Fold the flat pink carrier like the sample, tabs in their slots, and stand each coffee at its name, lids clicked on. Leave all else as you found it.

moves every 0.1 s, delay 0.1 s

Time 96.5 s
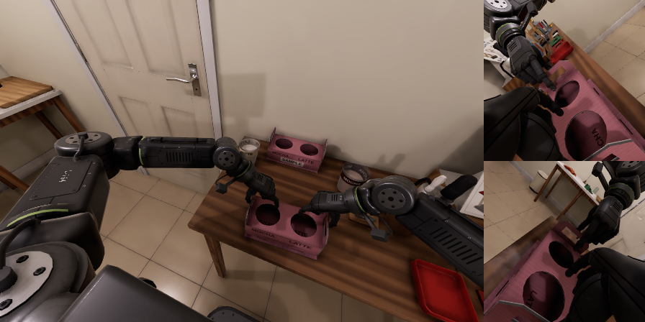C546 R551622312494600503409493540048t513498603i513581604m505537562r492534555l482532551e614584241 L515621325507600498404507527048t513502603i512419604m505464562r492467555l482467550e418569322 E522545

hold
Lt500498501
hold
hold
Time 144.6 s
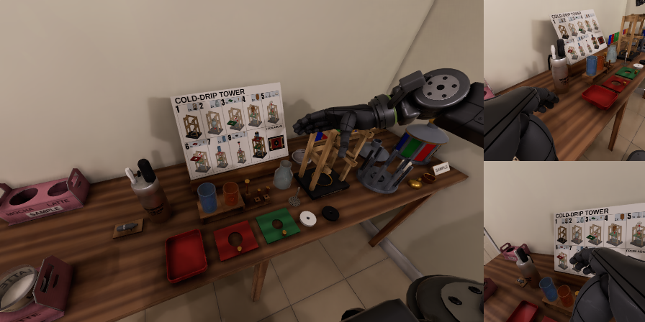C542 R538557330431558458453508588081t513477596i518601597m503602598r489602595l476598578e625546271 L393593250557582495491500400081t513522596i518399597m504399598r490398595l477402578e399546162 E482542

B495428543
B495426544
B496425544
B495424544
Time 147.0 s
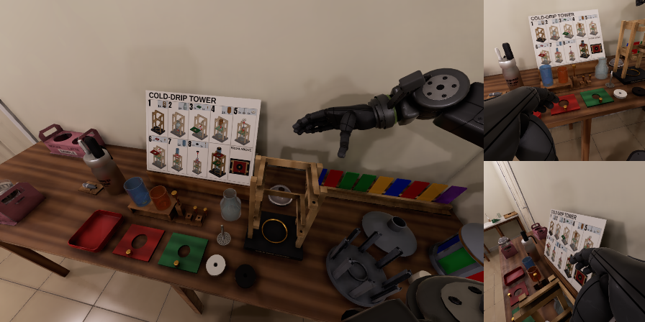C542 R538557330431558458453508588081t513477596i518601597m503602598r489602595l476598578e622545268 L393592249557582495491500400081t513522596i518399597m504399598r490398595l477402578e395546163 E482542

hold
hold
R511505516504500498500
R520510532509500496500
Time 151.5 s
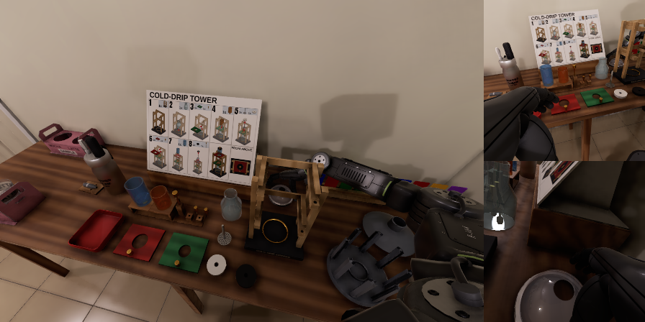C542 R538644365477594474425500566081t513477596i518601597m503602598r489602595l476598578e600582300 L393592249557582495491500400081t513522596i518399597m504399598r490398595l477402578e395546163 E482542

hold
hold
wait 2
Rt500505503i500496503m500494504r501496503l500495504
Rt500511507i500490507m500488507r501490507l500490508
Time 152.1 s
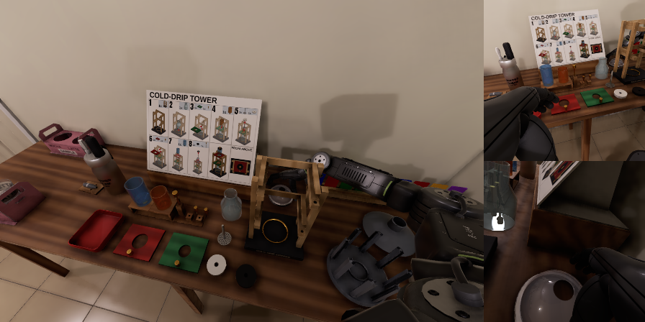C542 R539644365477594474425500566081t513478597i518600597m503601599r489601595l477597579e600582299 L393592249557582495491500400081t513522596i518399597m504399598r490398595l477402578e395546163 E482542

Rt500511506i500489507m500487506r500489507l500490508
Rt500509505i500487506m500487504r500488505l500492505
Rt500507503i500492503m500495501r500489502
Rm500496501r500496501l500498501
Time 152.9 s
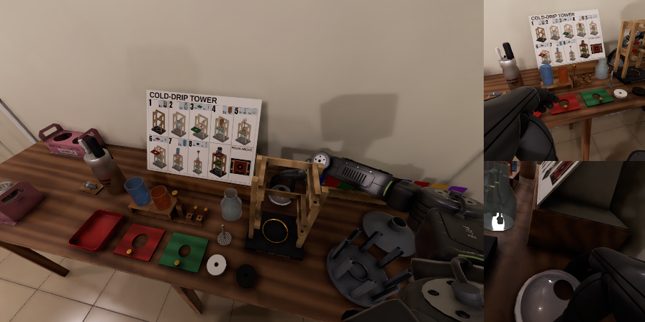C542 R539644365477594474425500566079t513492604i517584605m503585605r490583602l477585587e600582299 L393592249557582495491500400081t513522596i518399597m504399598r490398595l477402578e395546163 E482542

Rt500515503i500494502m500498501
Ri500493501m500495500
Ri500493501m500494500r500498500
Rl500501500
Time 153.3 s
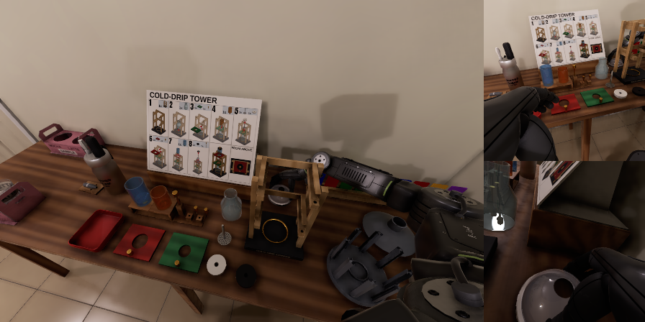C542 R539644365477594474425500566075t513496605i518583606m503584605r490581602l477580590e600582299 L393592249557582495491500400081t513522596i518399597m504399598r490398595l477402578e395546163 E482542

hold
Rt499511501r500498500
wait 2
Rt499511501i500493501r500498500l500499500
hold
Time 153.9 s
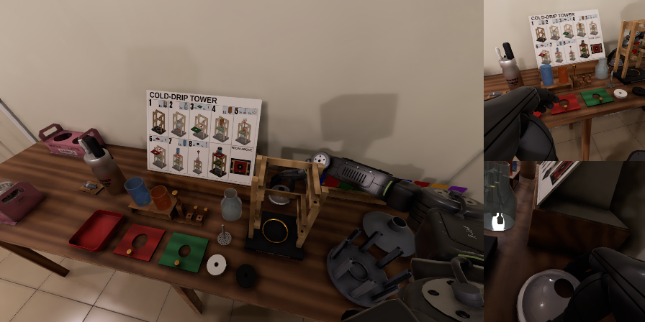C542 R539644365477594474425500566074t513497605i518582606m503584605r490580602l477580590e600582299 L393592249557582495491500400081t513522596i518399597m504399598r490398595l477402578e395546163 E482542

R500496500
R500490500t500509501i500494501r500498500
R501476500t500508501i500495501
R502461501t500507501
R506448502500501501500i500496501r500498500
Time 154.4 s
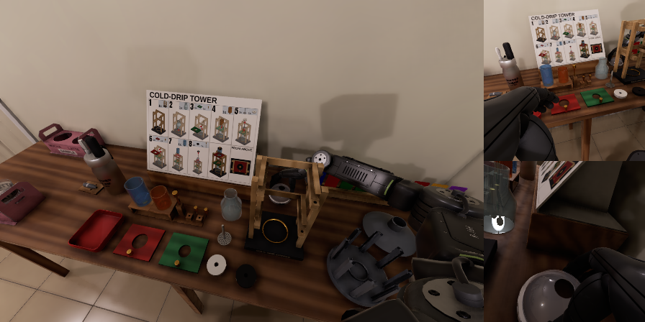C542 R538641365477594474425500566073t512497605i518582606m503583605r490579602l477579590e601581299 L393592249557582495491500400081t513522596i518399597m504399598r490398595l477402578e395546163 E482542

R512440501499502501500t500506501i500497501m500498501
R518436499498503502500t500505501e517470492
R523435498497504502500m500498500
R524435496497505504500t500508501i500496500m500497500
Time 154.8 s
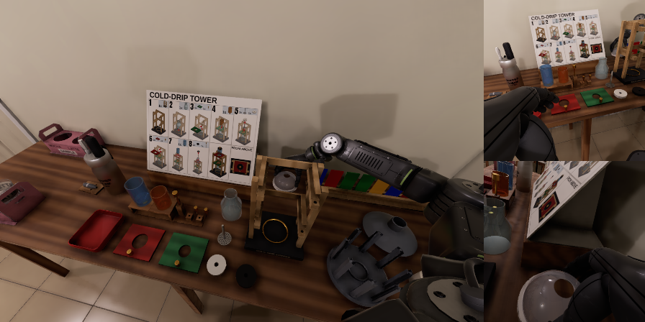C542 R542620365476593474426500568073t512496605i518582606m503583606r490579602l477579590e607570297 L393592249557582495491500400081t513522596i518399597m504399598r490398595l477402578e395546163 E482542

R524434496496506506500t501511502i500495501
R521433494496508508500t501511501
R519432494495510511500i500495501
R516433492495511513500t500509501m500497500
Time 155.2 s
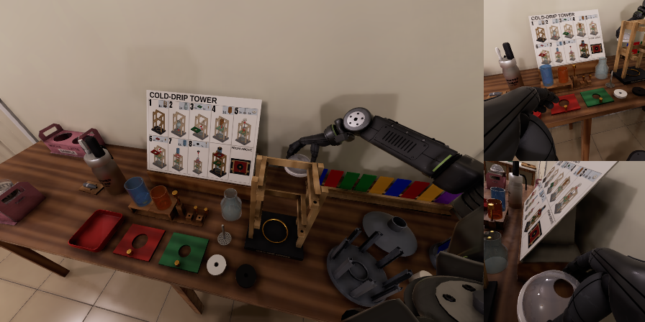C542 R550598364467590473432498573072t513498605i518582606m503583606r490579602l477579590e612563292 L393592249557582495491500400081t513522596i518399597m504399598r490398595l477402578e395546163 E482542

R514432492494512515500t499509501m500496500r500498501
R511433489494512516500t499508501m500497500
R508434484493512516500t499507501i500496500
R501442474492511515500t500506501i500497500m500498500r500499500
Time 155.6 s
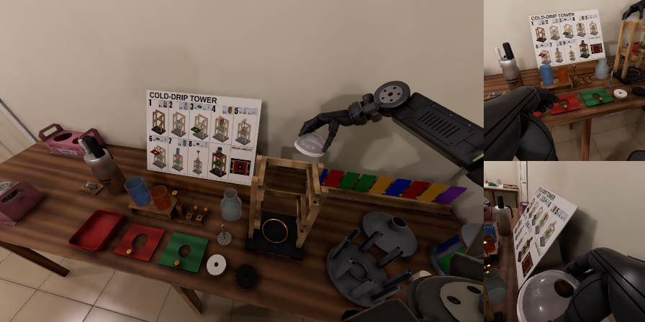C542 R554575361449582473444492583072t513497605i517581606m503583606r490578603l477579590e616557286 L393592249557582495491500400081t513522596i518399597m504399598r490398595l477402578e395546163 E482542

R491453461490508512500t500505501
R481467450489505509500t500505501i500498501r500501500
R474479442489502506500t500504500i500499500m500499500
R470487439489501504500
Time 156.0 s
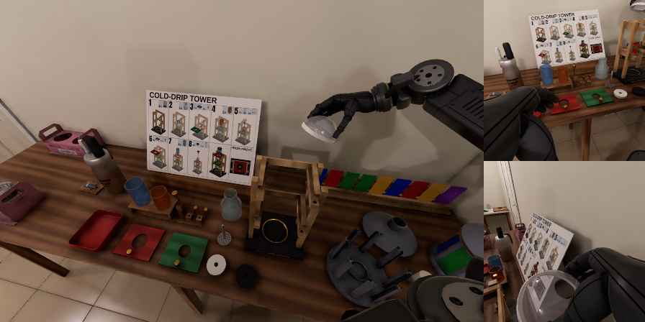C542 R551561351437572471453494588073t513497605i518582606m503582606r490578603l477579590e619552278 L393592249557582495491500400081t513522596i518399597m504399598r490398595l477402578e395546163 E482542

R469491438489500503500t500505501i500497500
R474493449491500502500t500504501i500498500m500499500r500501500e506490474
R484496468494500502500m500498500l500499501e503496485
Rt500503500e501500495
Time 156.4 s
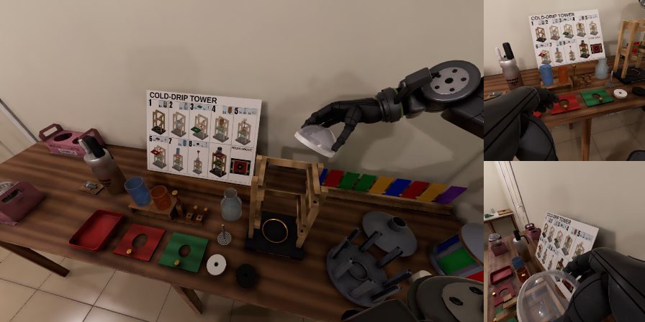C542 R541556331434566464454502589073t513497605i518582605m503583605r490579603l477579590e622545267 L393592250557582495491500400081t513522596i518399597m504399598r490398595l477402578e395546163 E482542

hold
Rr500501500
R500500499500499500500t500503500i500499500m500499500
R500500499t500502500
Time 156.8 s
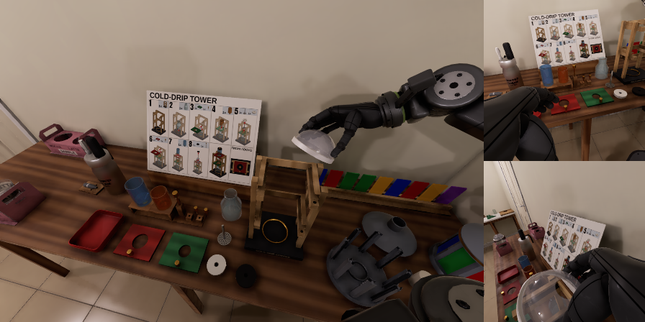C542 R539556328433564462454504589074t513496604i518582605m503583605r490580603l477578590e623545265 L393593249557582495491500400081t513522596i518399597m504399598r490398595l477402578e395546163 E482542

Rr500501499
Rm500499500r500502499 B500502499
Rr500501500 B501507498
Rr500499500 B502512497
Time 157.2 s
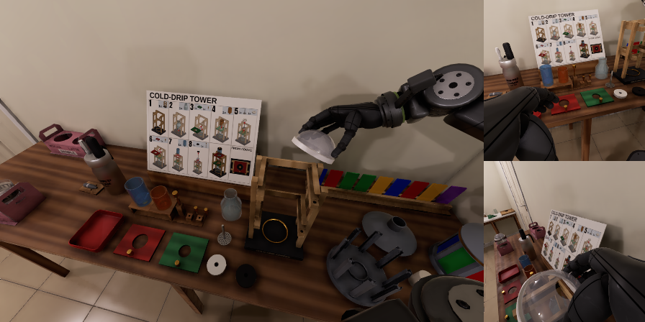C542 R539556328433564462453504588075t513495604i518582605m503583605r490582602l477578590e623545266 L393592249557582495491500400081t513522596i518399597m504399598r490398595l477402578e395546163 E482542

Rt500502501r500499500 B503517495
B503522494
B504527492
B505531491
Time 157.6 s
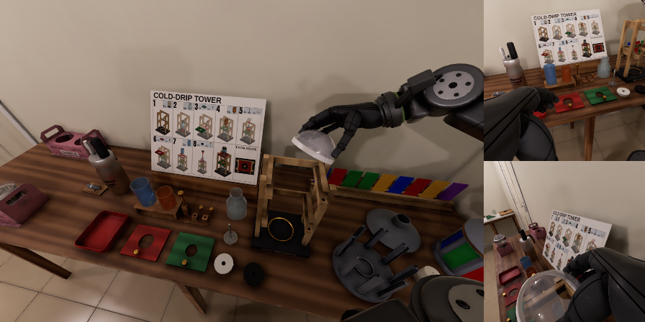C542 R539556328433564462453504588075t512495604i518582605m503583605r490581602l477578590e622545265 L393592249557582495491500400081t513522596i518399597m504399598r490398595l477402578e394546163 E482542

B505535490
B506540489
B507544487
B508548486
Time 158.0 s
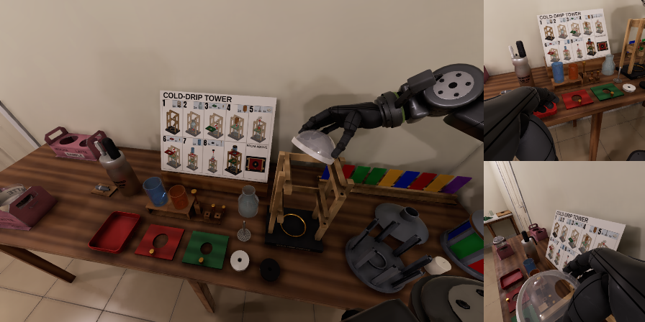C542 R539556328433564462453504588075t512495604i518582605m503583605r490581602l477578590e622545266 L393592250557582495491500400081t513522596i518399597m504399598r490398595l477402578e394546163 E482542

B508552485
B508556484
B509559483
B510562482
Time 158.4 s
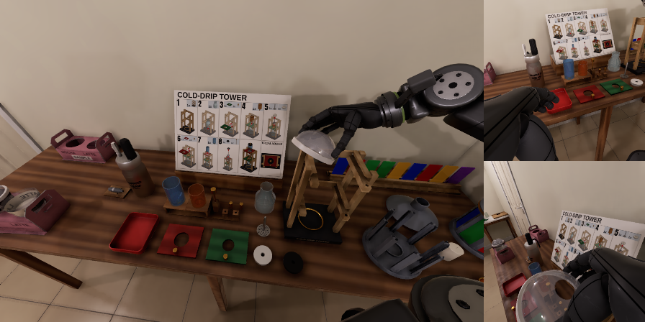C542 R539556328433564462453504588076t512495604i518582605m503583605r490581602l477578590e622545265 L393592250557582495491500400081t513522596i518399597m504399598r490398595l477402578e394546163 E482542

B511564481
B511567480
B511569480
B511572480
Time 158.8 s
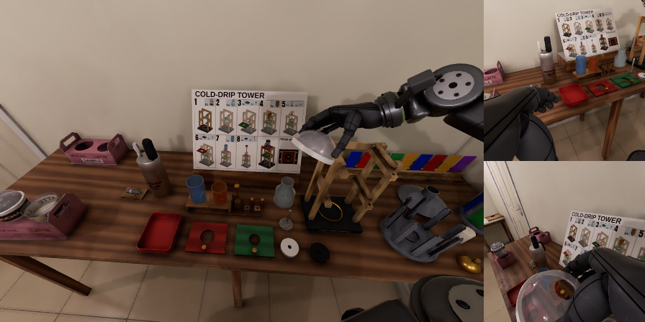C542 R539556328433564462453504588076t512495604i518582605m503583605r490581602l477578590e622545265 L393592249557582495491500400081t513522596i518399597m504399598r490398595l477402578e394546163 E482542

B512573479
B512574478
B512575478
B512576478
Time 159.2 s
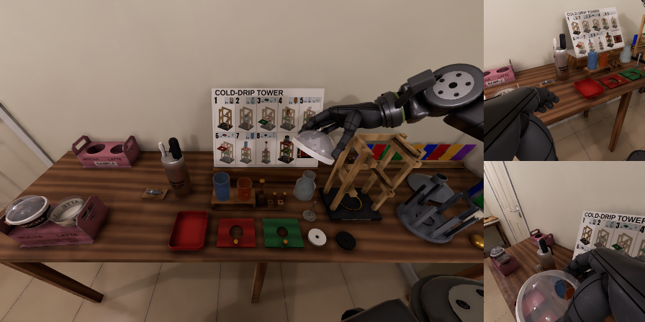C542 R539556328433564462453504588076t512495604i518582605m503583605r490581602l477578590e623545265 L393593250557582495491500400081t513522596i518399597m504399598r490398595l477402578e395546163 E482542

B513577478
B513577478
B513576478
B512575478
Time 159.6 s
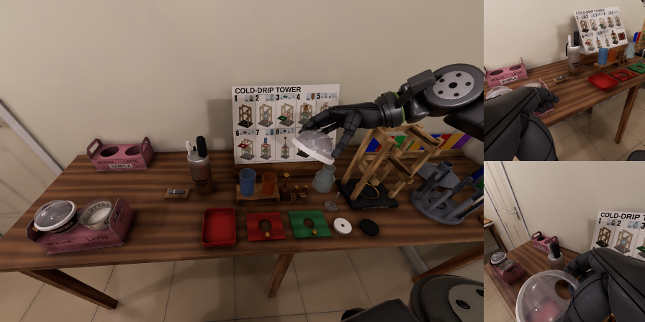C542 R539556328433564462453504588076t512495604i518582605m503583605r490581602l477578590e623545266 L393593250557582495491500400081t513522596i518399597m504399598r490398595l477402578e395546163 E482542

B512574478
B512573479
B512572479
B511570480
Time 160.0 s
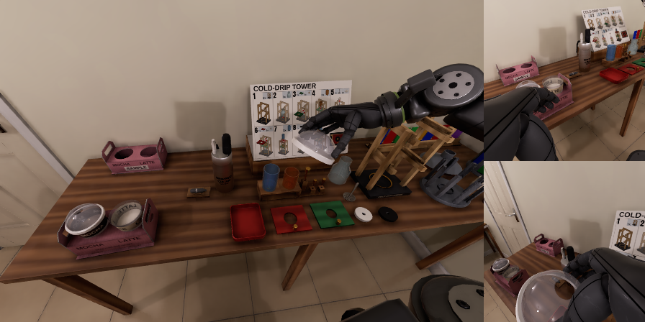C542 R539556328433564462453504588076t512495604i518582605m503583605r490581602l477578590e623545266 L393593250557582495491500400081t513522596i518399597m504399598r490398595l477402578e395546163 E482542

B510568480
B510565481
B510562482
B510559483
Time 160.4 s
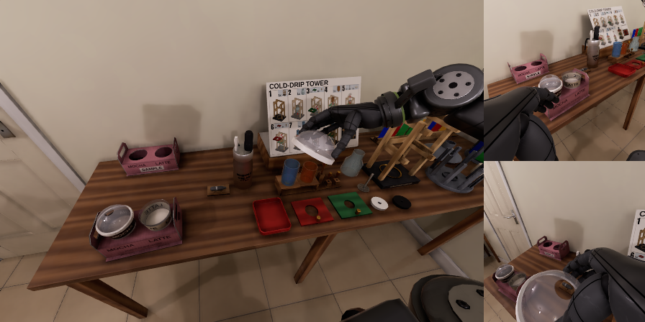C542 R539556328433564462453504588076t512495604i518582605m503583605r490581602l477578590e623545266 L393593250557582495491500400081t513522596i518399597m504399598r490398595l477402578e395546163 E482542

B509556484
B508552485
B507548486
B507545487
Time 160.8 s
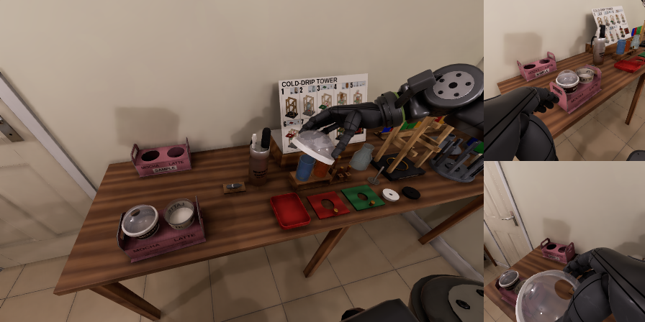C542 R539556328434564462453504588076t512495604i518582605m503583605r490581602l477578590e623545265 L393593250557582495491500400081t513522596i518399597m504399598r490398595l477402578e395546163 E482542

B506541488
B506536490
B505531491
B504527492
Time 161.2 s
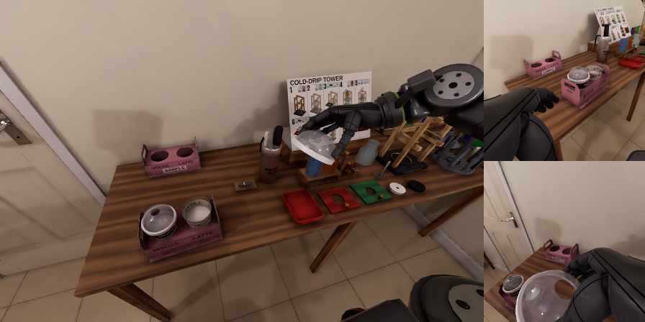C542 R539556328434564462453504588076t512495604i518582605m503583605r490581602l477578590e623545266 L393593250557582495491500400081t513522596i518399597m504399598r490398595l477402578e395546163 E482542

B503522493
B503517495
B502512497
B501508498
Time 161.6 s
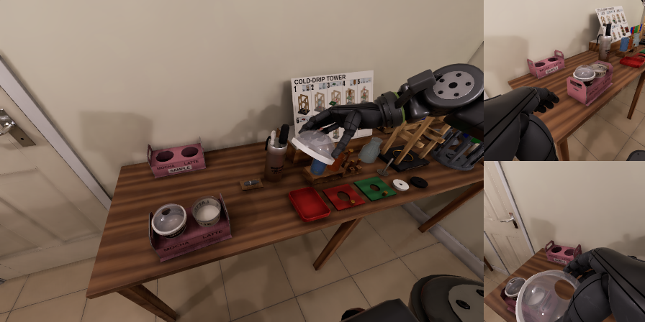C542 R539556328434564462453504588076t512495604i518582605m503583605r490581602l477578590e623545266 L393593250557582495491500400081t513522596i518399597m504399598r490398595l477402578e395546163 E482542

hold
hold
hold
hold
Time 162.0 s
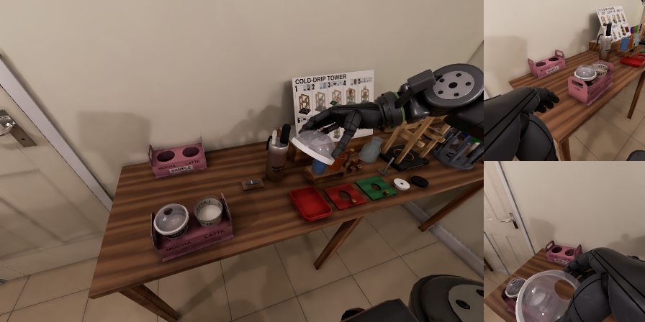C542 R539556328433564462453504588076t512495604i518582605m503583605r490581602l477578590e623545266 L393593250557582495491500400081t513522596i518399597m504399598r490398595l477402578e395546163 E482542

hold
hold
R485515503503497496500
R470531506507494493500
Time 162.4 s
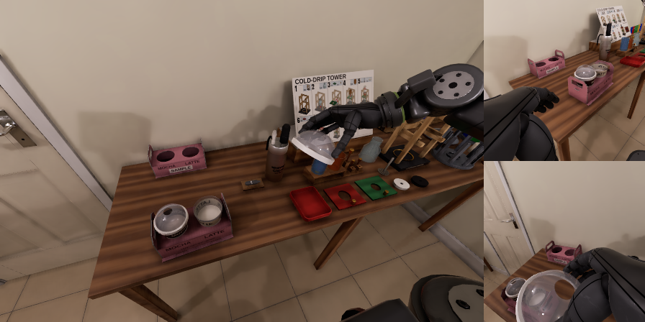C542 R539557328434565462453504588076t512495604i518582605m503583605r490581602l477578590e623546266 L393593250557582495491500400081t513522596i518399597m504399598r490398595l477402578e395546163 E482542

R457544509509492490500
R453548510510492489500
R452549509510492488500
R452549508511492489500
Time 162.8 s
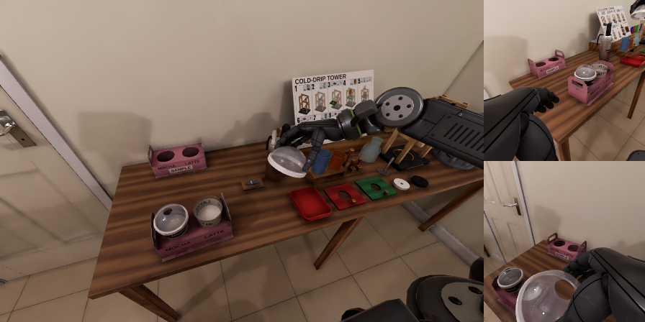C542 R524573331446576463445502583076t513495604i518582605m503583605r490581602l477578590e618554282 L393593249557582495491500400081t513522596i518399597m504399598r490398595l477402578e395546163 E482542

R452549508511492489500
R453549508511491489500
R453549508511491488500
R453549509511492488500e457531541
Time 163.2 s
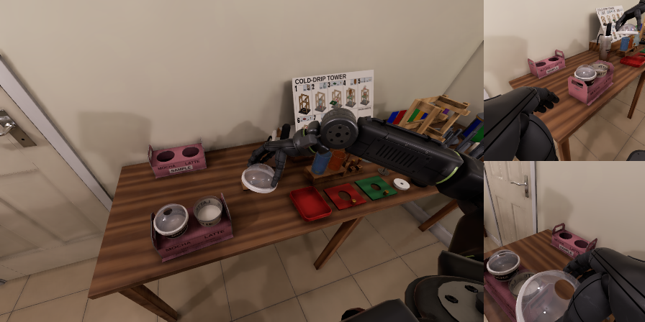C542 R511588334459585467438500578076t513495604i518582605m503583605r490581602l477578590e611564294 L393593249557582495491500400081t513522596i518399597m504399598r490398595l477402578e395546163 E482542

R452548509511492488500
R455546508510492489500
R468533505508494492500
hold
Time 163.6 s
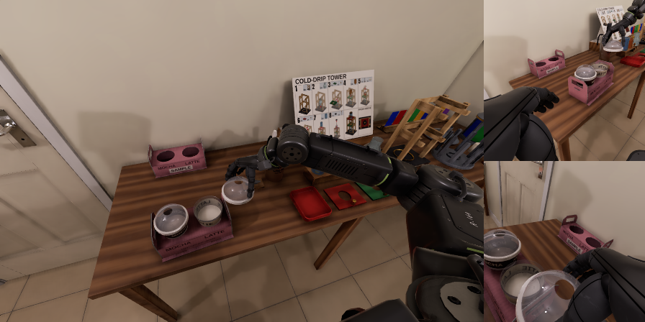C542 R496604338473593474430500572076t513495604i518582605m503584605r490581602l477578590e596574307 L393593249557582495491500400081t513522596i518399597m504399598r490398595l477402578e395546163 E482542

hold
R500501499
hold
hold
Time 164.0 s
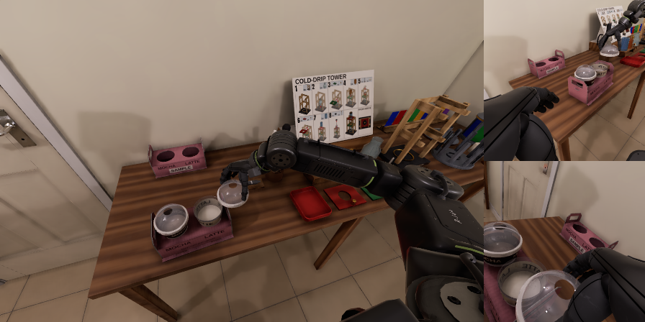C542 R493607338476594476429500571076t513495604i518582605m503583605r490581602l477578590e592577310 L393593249557582495491500400081t513522596i518399597m504399598r490398595l477402578e395546163 E482542

R483502495500500499500
R465505489500500498500
R451508485501500497500
R449510485501500497500
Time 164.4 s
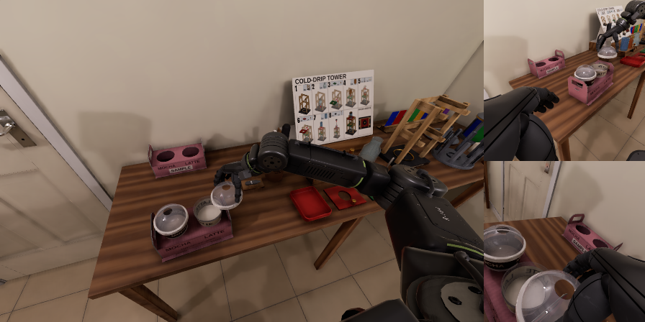C542 R484608336478594476429502570076t513495604i518582605m503583605r490581602l477578590e583580314 L393593249557582495491500400081t513522596i518399597m504399598r490398595l477402578e395546163 E482542

R462514488
R478517492
R492518496
R498517498
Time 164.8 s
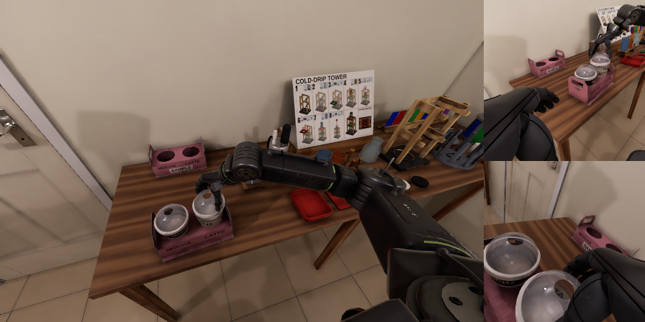C542 R474613333480595476429502571077t513494604i518583605m503584605r490581602l477578590e574584316 L393593249557582495491500400081t513522596i518399597m504399598r490398595l477402578e395546163 E482542

R501515499
R501512499
R501511499501500501500r500499500
R502510499502500502500t501505501
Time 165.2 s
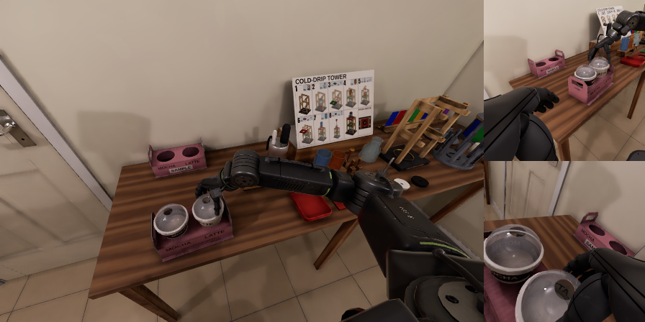C542 R474618333479595477429502571078t512493604i518583605m503585605r490581602l477578590e574586315 L393593249557582495491500400081t513522596i518399597m504399598r490398595l477402578e395546163 E482542

R502512499503500503500
R502513498503500503500
R502512498t499506501
Rr499498501
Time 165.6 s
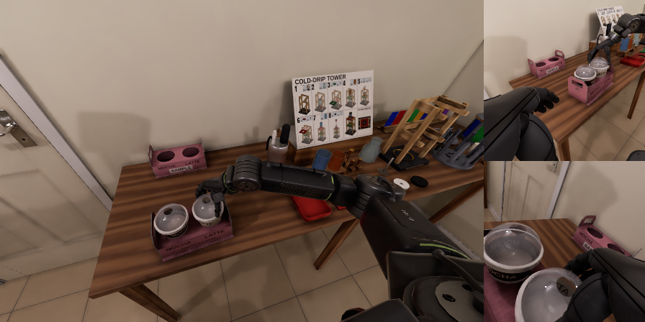C542 R474619334475595481429495571080t514492604i518585604m503585605r490582601l477578590e576588314 L393593250557582495491500400081t513522596i518399597m504399598r490398595l477402578e395546163 E482542

R501510499
Rt498506501r499498501
hold
Rm500497501
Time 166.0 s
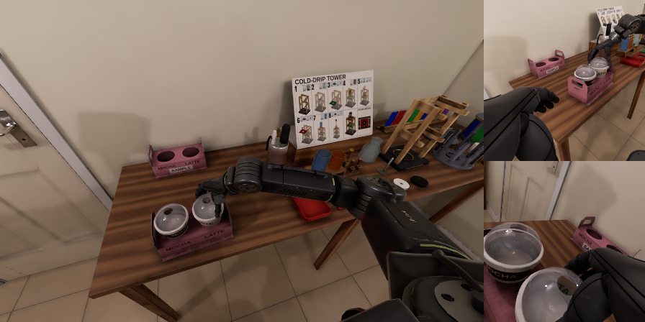C542 R474619334475595482429495570081t514492603i518585604m504586605r490582601l477578590e576588314 L393593250557582495491500400081t513522596i518399597m504399598r490398595l477402578e395546164 E482542

R501508499497500498500t499503501i500498501m500499501r500499500
R500504500495500496500t500500501i500499500m500499500r500499500e494495505
R500501500494500495500t500499500i500501500m500501500r500501500l500501500
R500499500t500498500i500502500m500502500r500502500l500502499
R501497499t500498499i500503500m499503500l500503499
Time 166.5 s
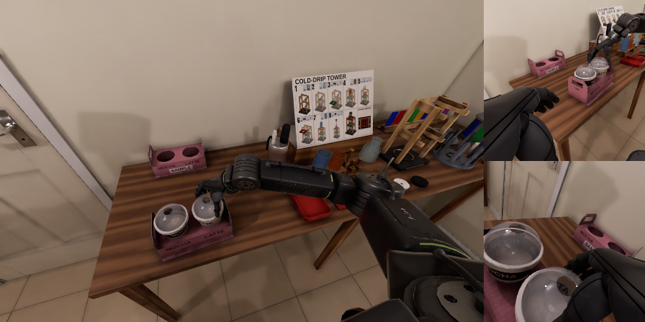C542 R474619333478595478429500571081t514491604i519587604m504587604r491583601l477578590e575586315 L393593250557582495491500400081t513522596i518399597m504399598r490398595l477402578e395546163 E482542

R501496499t500497499i500502500m499503500r499502501l500504498
R501489498t499494497i500506497m499508498r499512499l499511494
R501477499t499490495i499510495m500512495r499518495l500512493
R502466499t499488493i499512493m500512494r499515494l500516490
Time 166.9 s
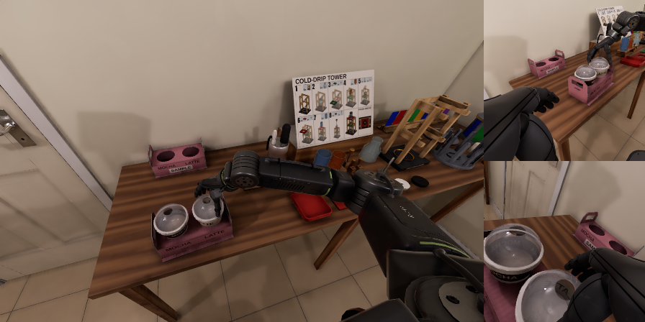C542 R474616333479595477429502571081t514485601i518593602m503595602r490594600l477586587e574585316 L393593249557582495491500400081t513522596i518399597m504399598r490398595l477402578e395546163 E482542

R503459500499500500500t498492495m500507496
R513461501498501502500t499496497i500504497r500503497
R530466504495502505500
R547473506492503509500l499503497
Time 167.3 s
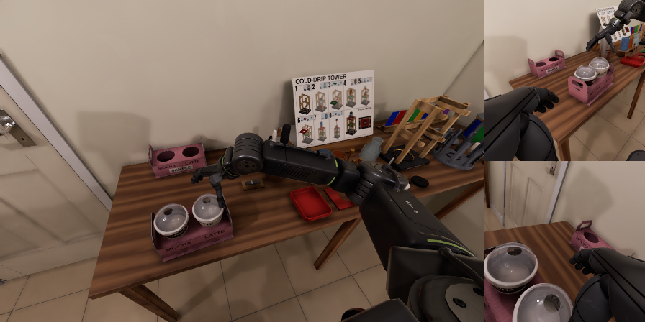C542 R477603333477594475430502571081t513477596i518601597m503602598r490602595l477596580e577579317 L393593249557582495491500400081t513522596i518399597m504399598r490398595l477402578e396546163 E482542

R559480508490504512500l499503497
R564484509490504513500
R566486509489504513500
R566487509489504513500
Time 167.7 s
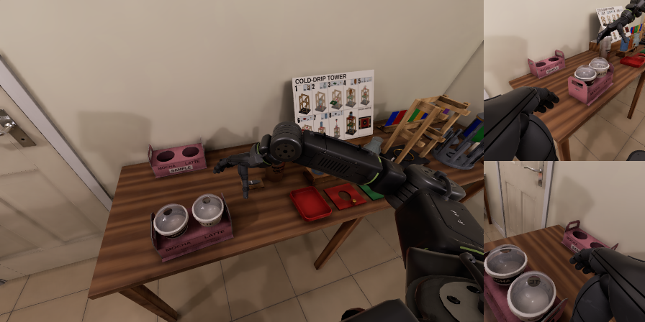C542 R496597336463587466433500574081t513477596i518601597m503602598r490602594l477596579e597575306 L393592249557582495491500400081t513522596i518399597m504399598r490398595l477402578e395546163 E482542

R566487509489504513500
R554489508491503511500
R534492505
hold
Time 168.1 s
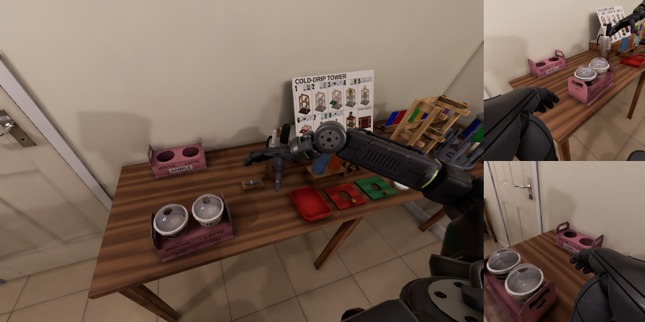C542 R514593338451577459436500577081t513477596i518601597m503602598r490602594l477596579e610568293 L393592250557582495491500400081t513522596i518399597m504399598r490398595l477402578e395546163 E482542

hold
R501500500500500500500
hold
R501500499
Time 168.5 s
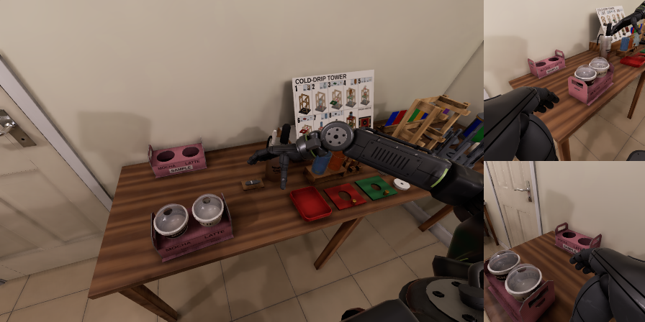C542 R516592339451577459436500577081t513477596i518601597m503602598r490602594l477597579e611567293 L393593249557582495491500400081t513522596i518399597m504399598r490398595l477402578e395546163 E482542

hold
hold
hold
hold
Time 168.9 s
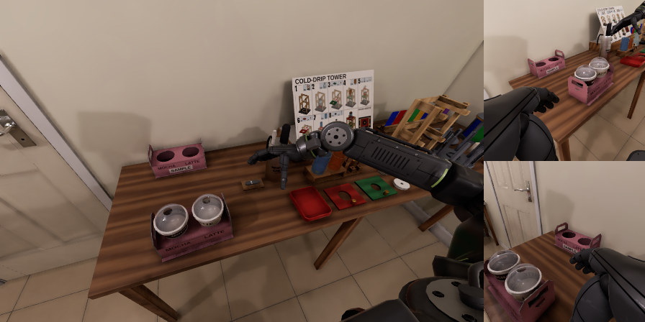C542 R516592338451577459436500577081t513477596i518601597m503602598r490602594l477597579e611567293 L393593249557582495491500400081t513522596i518399597m504399598r490398595l477402578e395546163 E482542

hold
hold
hold
hold
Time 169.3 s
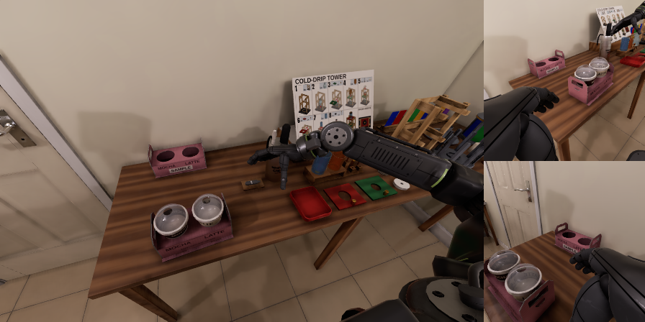C542 R515592338451577459436500577081t513477596i518601597m503602598r490602594l477597579e611567293 L393593249557582495491500400081t513522596i518399597m504399598r490398595l477402578e395546163 E482542

done
